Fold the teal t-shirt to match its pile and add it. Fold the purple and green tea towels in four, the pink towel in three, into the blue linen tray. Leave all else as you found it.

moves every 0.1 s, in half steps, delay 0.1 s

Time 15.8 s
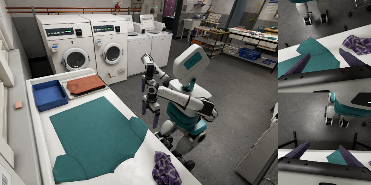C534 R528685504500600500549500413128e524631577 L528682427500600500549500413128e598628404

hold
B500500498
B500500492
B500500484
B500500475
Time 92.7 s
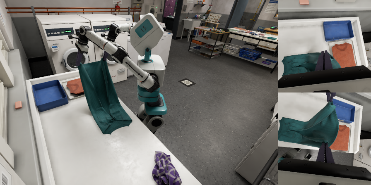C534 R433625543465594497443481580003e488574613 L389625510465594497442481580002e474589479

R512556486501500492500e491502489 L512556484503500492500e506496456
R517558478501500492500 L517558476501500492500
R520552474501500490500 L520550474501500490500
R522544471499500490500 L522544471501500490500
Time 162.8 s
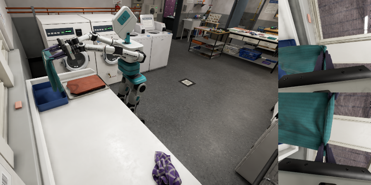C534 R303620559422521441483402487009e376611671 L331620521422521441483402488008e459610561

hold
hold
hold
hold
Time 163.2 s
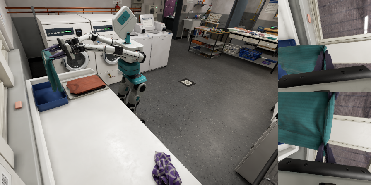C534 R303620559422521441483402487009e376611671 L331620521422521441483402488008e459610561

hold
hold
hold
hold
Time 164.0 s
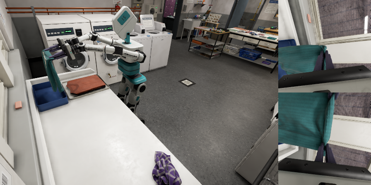C534 R303620559422521441483402487009e376611671 L331620521422521441483402488008e459610561

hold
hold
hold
R498512498 L498512498
R496526497 L497524495
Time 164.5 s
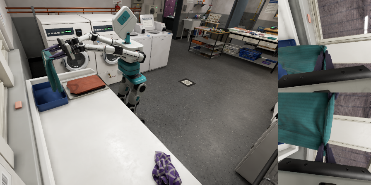C534 R303620559422521441483402487009e376611671 L331620521422521441483402488008e459610561

R494540497 L497540495
R496544497 L498546498500498502500
R500544500 L502546500e500530484
R505544507500502498500 L507542505500500500500e505528480
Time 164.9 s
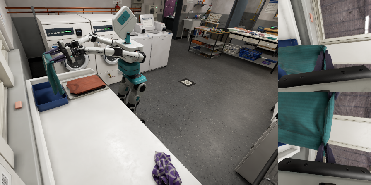C534 R302627558422521441483402487009e375614670 L331627520422521441483402487008e459614560

R518538517 L518538515503500496500e513516480
R529534526503500496500 L529534524505500497500e520512474
R532528531505500495500 L532528531505500495500e524510475
R532524531505500493500 L532524529503500494500e521506479
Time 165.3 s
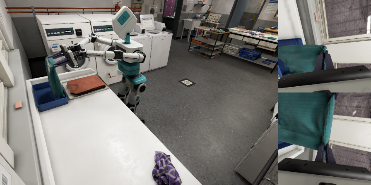C534 R306637561422523442482403486009e372616674 L334637523422523441482403486008e461618555

R534522531505500493500 L534520529503500494500e521504481
R534518531505500493500 L536520531505500493500e521502483
R536518531505502495500 L536518531505500493500e518502484
R536518531505502495500 L536516531505500495500e518504484
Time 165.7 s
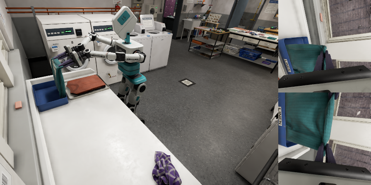C534 R313642568424529442477404482009e370614682 L342642530424529442477404483008e466619550

R536520531505500493500 L536520529505498493500e518506486
R536520531505500493500 L536522529505498493500e514504490
R534520531505500493500 L536522529505500493500e514508488
R534522529505500493500 L534522529507500493500
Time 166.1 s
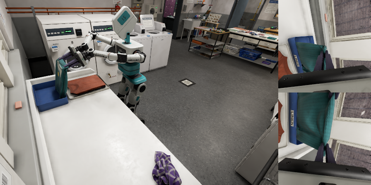C534 R321646575425535443472406479009e369612687 L350646537425534443473406479008e470620547

R537522527505502491500e502488516 L535524527507500493500
R534522529505502491500e502486514 L534522529505500493500e509510491
R534522529505500493500 L536520529505500491500e507516491
R534524529507500493500 L536524529505500491500e507512493
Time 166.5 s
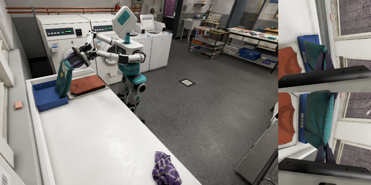C534 R329651581427541445467409476009e369610692 L357651543427541445468409475008e473622545

R536524529507502491500 L535526527505498493500e507514493
R535522527505502493500 L535522525505498493500e505518493
R529518520505500495500 L529518522505500493500
R520514515503500494500 L520514515
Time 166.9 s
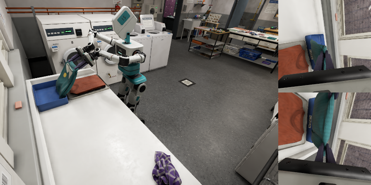C534 R337656587429547447462412472009e369609695 L365656549430547447463412471008e475626543

L509508507502500498500
R502502502
R500502500502500500500 L500500500
hold
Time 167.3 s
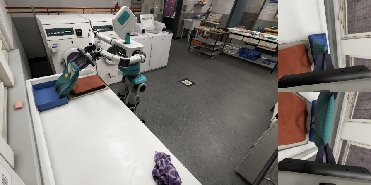C534 R339657589431549448460413471009e369609696 L368658552430549448461413470008e475627542

hold
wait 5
R502500502500500498500 L502502500
R505504505 L505506505500500498500
R509510509503500496500 L511512508503500496500e500510498
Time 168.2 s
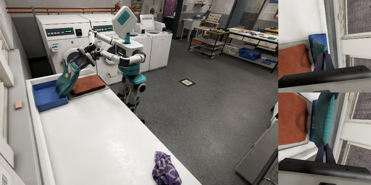C534 R339658589431550448460413470009e369609696 L368658552430549448461413470008e475627542

R514520514505500495500 L514520512503500494500e498518498
R520526517505500495500 L518524515505498495500e498520498
R522528517505500495500 L522526517505498495500e498520498
R522526517505500493500 L522528517505500493500e501522496
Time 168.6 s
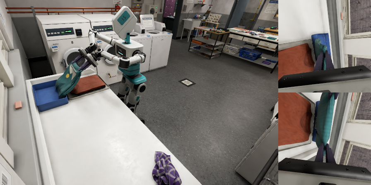C534 R342662592432553449458415468009e369609697 L371662554432553449458415468008e475630542

R522526519505502493500 L522526515505500493500e501524496
R522528519505502493500 L522528517505500493500e500520498
R520526517505500493500 L522526517503500492500e500520498
R522526517505500493500 L524526517503500492500e498526500
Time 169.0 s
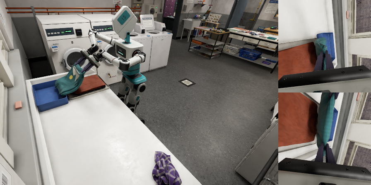C534 R347668596435558451454419465009e368610698 L375668558435558451454419465008e475634541

R522526517505500495500 L522526517505498495500e500522498
R522528517505500495500 L522528515505498495500e500524498
R522526517505500493500 L522526515505500493500e500528500
R522526517505500493500 L522526517505500493500e500528500
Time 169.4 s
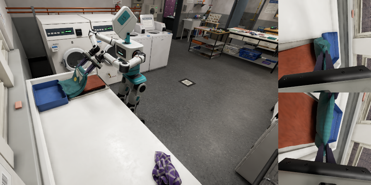C534 R352673600438562453450422462009e368611699 L380673562438562452451422462008e475640541

R522528517505500495500 L524528517503500494500e500528502
R524528519505502495500 L522528517503500494500e497528504
R524526517505502493500 L522526517505500495500e502526500
R524526517505500493500 L524526517505500493500e502526500
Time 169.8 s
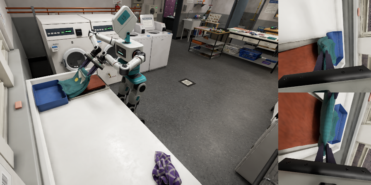C534 R356678603440566455448425460009e367612699 L385679565440566454447425460008e476646541

R522524517505500495500 L524524515505498493500e499528504
R522526519505500495500 L522526517505500495500e501530504
R524526517505500493500 L522526517503500494500e499530506
R524526517 L524524517503498494500e499532506
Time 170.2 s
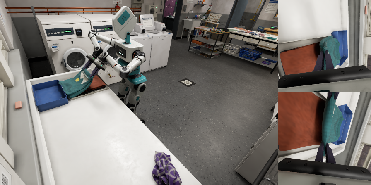C534 R362685607443570457444429457009e367613699 L390685569443571457444429457008e476652542

R524524519503500494500 L526524520505500495500e501530506
R526524520505500495500 L526524518503500494500e503530505
R526522520505500495500 L526524518503500494500e501528508
R526522518505500495500 L524524519503500494500e503532506
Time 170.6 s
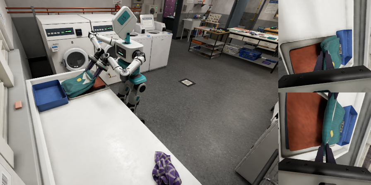C534 R367690611446574459441432456009e366615699 L396690573446574459441432456008e476659543

R524522519505500495500 L526522520503500494500e503534508
R526522520505500495500 L526522520505498495500e503532508
R526522520503502494500 L526522520505498495500e503532510
R526522520503502494500 L526522518503500494500e505532511
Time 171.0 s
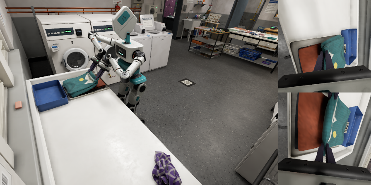C534 R372695615449577461439436453009e366616698 L401695577449577461439436454008e477666545

R528522520505500495500 L526520518503500494500e505532511
R528520520505500495500 L526518520e502530512
R522516517 L522516517503500496500e503524510
R514510512503500496500 L516512512e503518508
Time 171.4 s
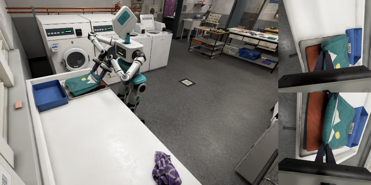C534 R378700619451579463437439452009e365618697 L407700581451579463437439452008e478673548

hold
R502502502
hold
hold
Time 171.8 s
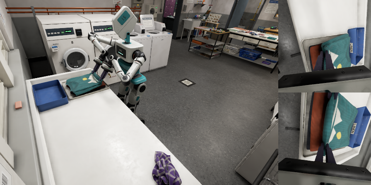C534 R380701621453580464436440452009e365618697 L409701583452580464436440452008e478675549

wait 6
R502504500 L502504500
R504508503 L504510503
R506514503 L508516503
R507520505 L508520503
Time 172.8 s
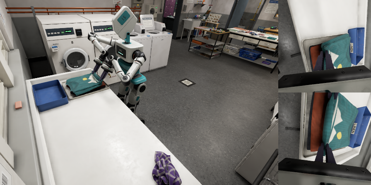C534 R380702621452580464436440452009e365619696 L409702583452580463436440452008e479675549

R507522505 L507520505e511520506
R507520505500500502500 L507520505e511520506
R507518505 L506516503e510514503
R506514503 L504512501
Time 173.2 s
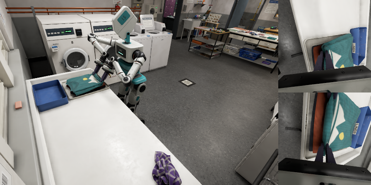C534 R382706622452580463436439452009e365622694 L410706584452580464436440452008e481679550

R504510503 L502508500
hold
R502508502
hold
R500500500500500498500 L500500500500500500500
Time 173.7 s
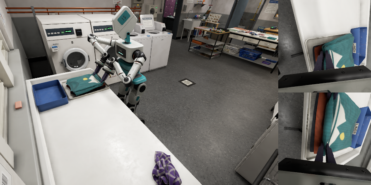C534 R382707622451579463437438453009e365623693 L411707584452580463437439452008e482680550

hold
R500504500502500498500
R500504500
hold
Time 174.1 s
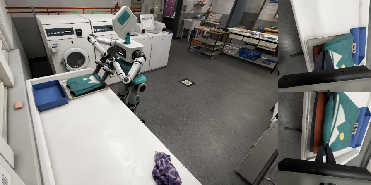C534 R382706622451578462437438453009e365623693 L411707584451579463437439452008e482680550

R500500500 L500500500500500500500
hold
R500502500
R500502500500500500500
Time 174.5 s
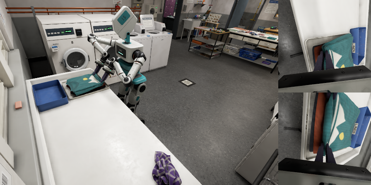C534 R382706622450578463437438453009e365622693 L411707584451579463437438453008e482680550

hold
R500504500500500500521 L500502500500500498522
hold
hold
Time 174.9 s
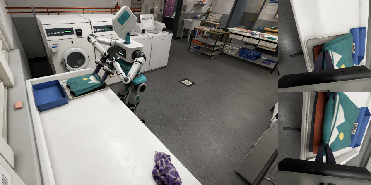C534 R382706622450578462438437454009e365623693 L411707584451579463437438453008e482680550

hold
hold
R500500500
hold
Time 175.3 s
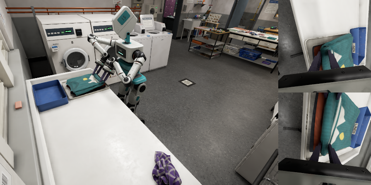C534 R382707622450578462437438453030e365623693 L411707584451579463437439453030e481680550

hold
hold
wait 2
R511496510505498497503 L509494505501504496504
R522490517505498497510 L518484513497508494510
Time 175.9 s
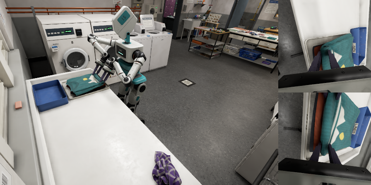C534 R382707622450579463437438453030e365623693 L411707585452579463436439453030e481680550

R526478520 L522470515493514495500e481464489
R522466519503500496500 L520464515489520492500e477438477
R511460512501506490500 L513458506485522490500e475428476
R501460504500514484500 L508458501486524488500e480434483
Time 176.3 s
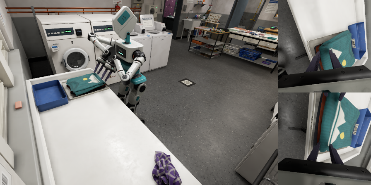C534 R387702626453580464436440451040e365619695 L415702587451580464429440462040e478672547

R498460502502518482500 L505460497486526488500e488444488
R498462502502518482500 L503462492486526488500e496454487
R496466501502516482500 L503466490488526486500e502448486
R494470503502516482497 L501470490490526484497e511440479
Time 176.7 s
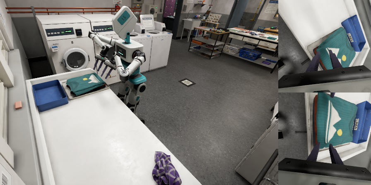C534 R387692627460587471423451460040e366614701 L417692587452580464418444487040e475660544

R494472501502518484500 L499472490494526483500e517436480
R492474499504518484500 L498474486497526481496e525438479
R488474498504518484496 L497474481499526482500e529442484
R486476498504518486500 L495476479499526482497e529448484
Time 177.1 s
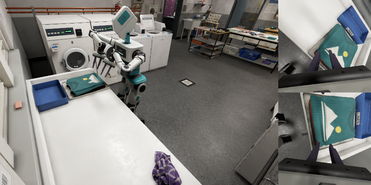C534 R385686627468592478412463470040e367612704 L416686584456585470410456506036e479647540

R484478498504518486500e502496498 L491478477497526481500e524460489
R482480496504518486500e502496500 L489478474497528481500
R480482495504518484496 L488480472497528481500
R480482495504518484495 L486482468496526483497
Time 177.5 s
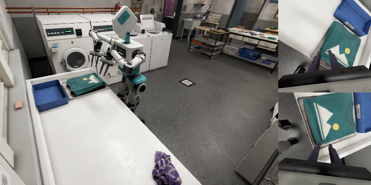C534 R381681626476596485405473481032e367611705 L415681579463590476408469526034e484638537

R477486495504518486500 L487486466496526483500
R477488495504516486500 L485488466497526481500
R481492493504514488500 L486492470496520485500
R484496496503510492500 L491494479497514490500
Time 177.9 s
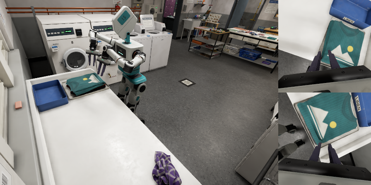C534 R377678625486598490401485493031e367612704 L411678571472594480412483543031e485635537

R492498499 L495498489499508496500
hold
L500500500
hold
